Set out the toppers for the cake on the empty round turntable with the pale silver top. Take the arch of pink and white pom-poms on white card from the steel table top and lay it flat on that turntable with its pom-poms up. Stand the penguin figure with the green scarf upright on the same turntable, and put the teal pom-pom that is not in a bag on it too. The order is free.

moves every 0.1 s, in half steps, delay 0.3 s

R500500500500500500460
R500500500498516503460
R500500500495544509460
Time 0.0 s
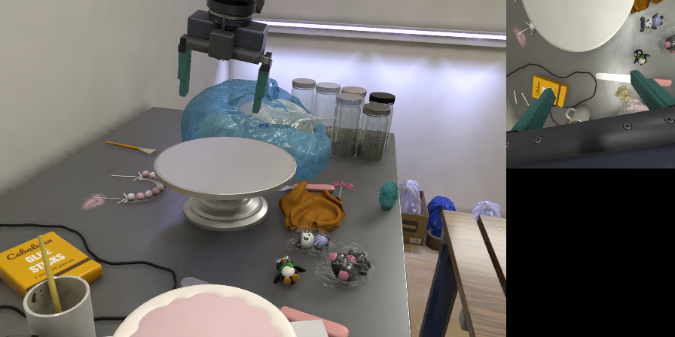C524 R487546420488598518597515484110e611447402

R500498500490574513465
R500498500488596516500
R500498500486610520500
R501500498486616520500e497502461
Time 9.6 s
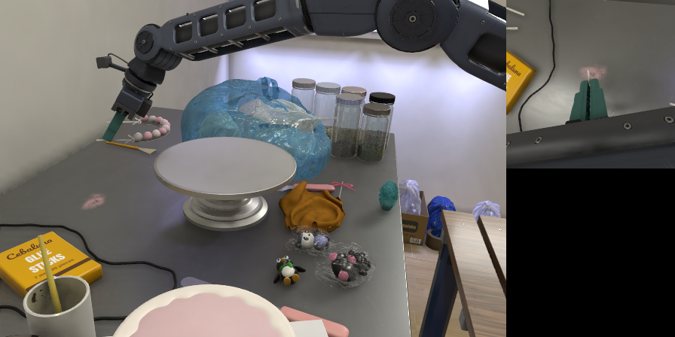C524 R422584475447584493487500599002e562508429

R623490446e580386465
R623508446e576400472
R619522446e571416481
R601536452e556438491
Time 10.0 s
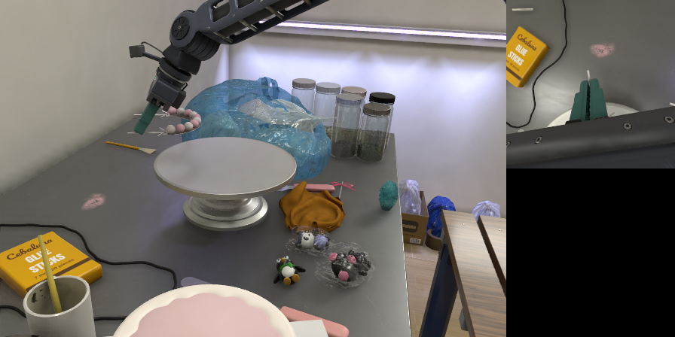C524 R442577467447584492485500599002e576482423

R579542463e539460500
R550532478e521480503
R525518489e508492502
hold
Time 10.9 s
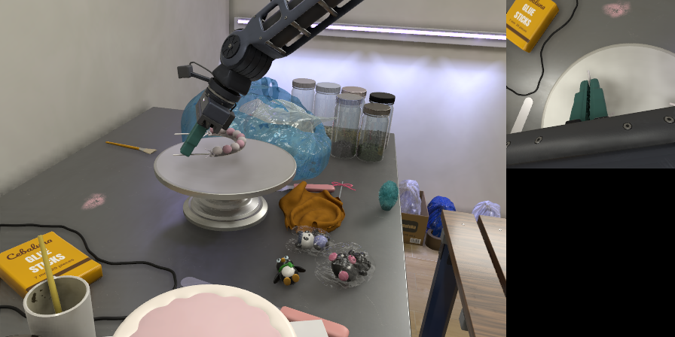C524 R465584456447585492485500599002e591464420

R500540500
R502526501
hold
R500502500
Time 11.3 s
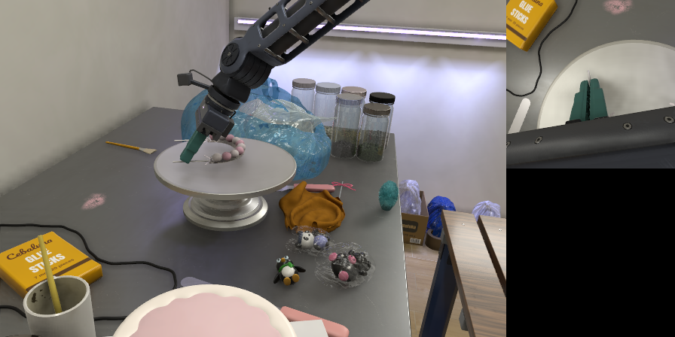C524 R465588456447585492485500599002e590466422

hold
hold
R500498500500500500528
hold
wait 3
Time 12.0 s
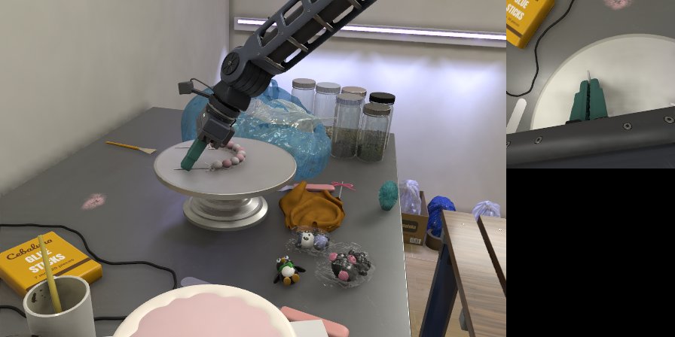C524 R465593456447584491485501599002e589468424

hold
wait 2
R515476495500500500540
R536452486500500500540
R569436473500500500540
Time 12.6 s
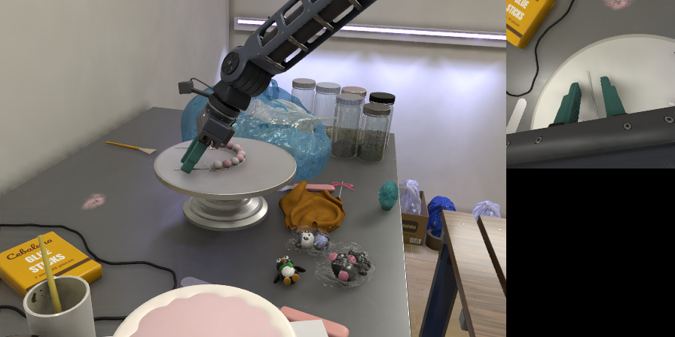C524 R465592456447584491485501599030e589468424

R598442462500500500540
R619454458500500500540
R633466461500500500525
R640480474500496500500
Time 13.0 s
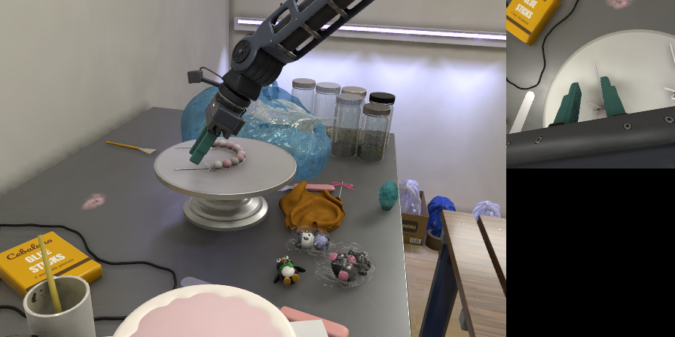C524 R472585454447584491485501599038e594462422

R643488488499494502500
R642498501497490505500
R642506515496486507500e600462551
R640514525496484507500
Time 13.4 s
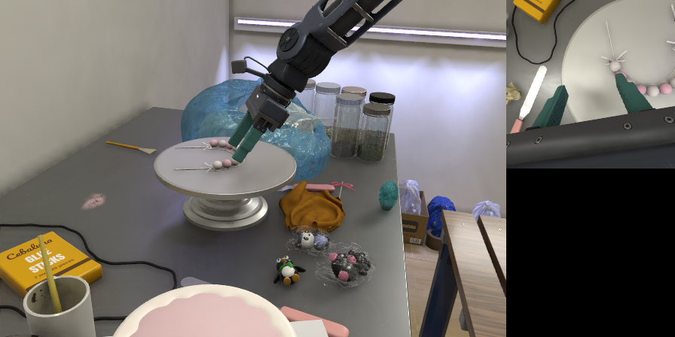C524 R494579448446584491484500599070e612449420

R638518533496484507500
R634522540497484510500
R634526545497484510500
R630528547497484510500
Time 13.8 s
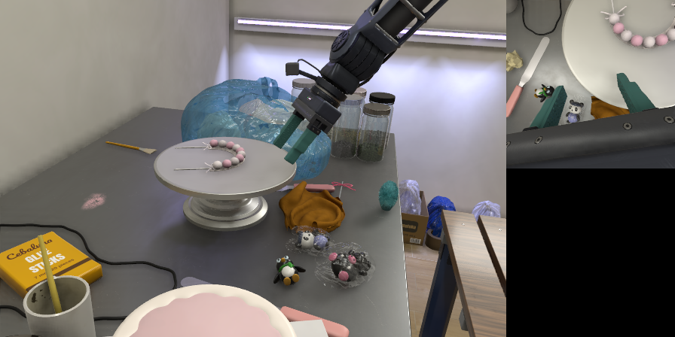C524 R518581450444582486477501597074e629441428

R629532549497486510500
R627534552497486510500
R627536552497486510500
R626538554497484510500e531510550
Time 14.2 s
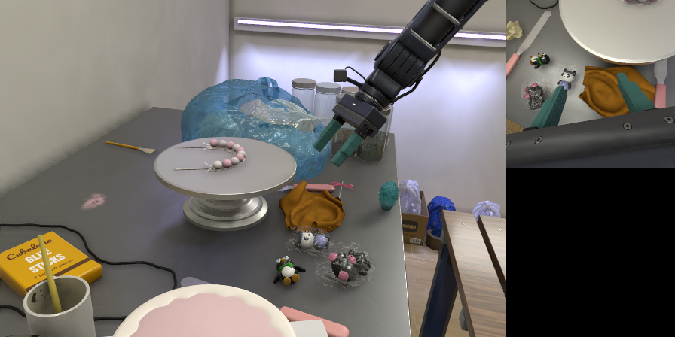C524 R541585458441578479468501595074e641439436

R626542554497486510500e528516555
R623544555497488510500e527520562
R619546555498490508500
R605550549499492506500
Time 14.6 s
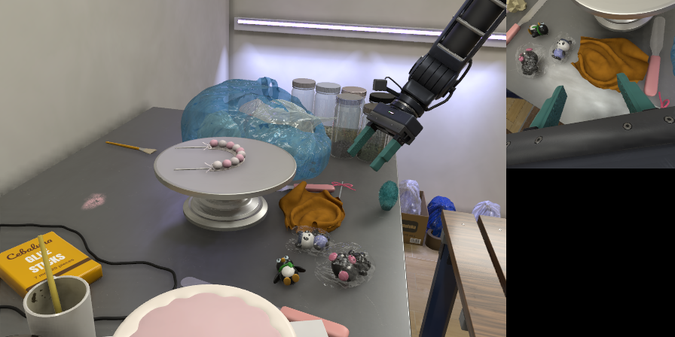C524 R562591467439574473460501592074e649440444

R585550540
R553536524
R525520512
hold
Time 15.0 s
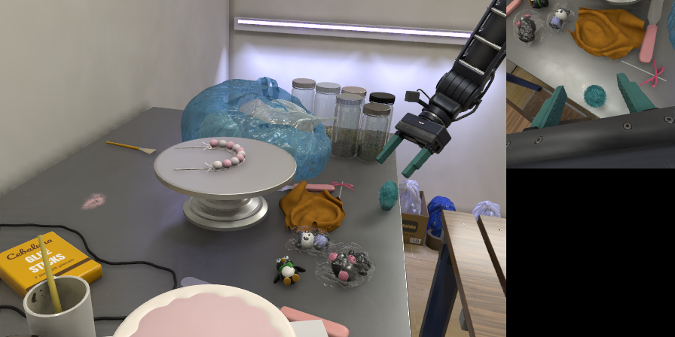C524 R581599476437571468455500589074e654443454

hold
R500498500
hold
hold
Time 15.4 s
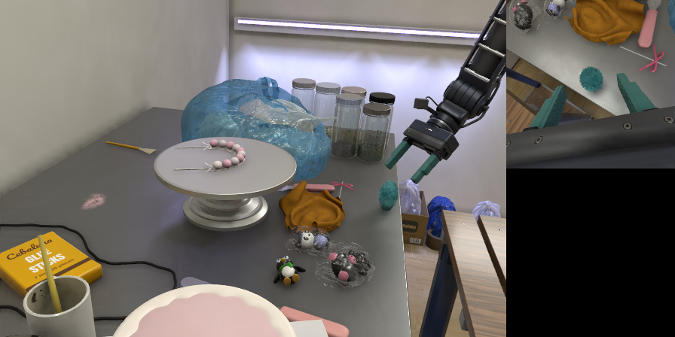C524 R586603478437570468455500589074e655446460

R488520493
R477544487
R467564481
R463570481501500498500
R466562483
